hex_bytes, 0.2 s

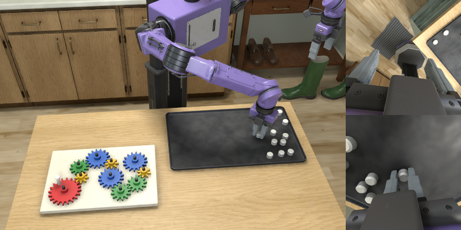R 329 1021 989, 0 100 0, -84 0 55, 21. L 567 788 1205, 0 100 0, -75 0 -66, 94. Base. Camera 1912, 0 68 73, 100 1 0

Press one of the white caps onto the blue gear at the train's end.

81180C6F0800800800FFF800800800800800800000800800800
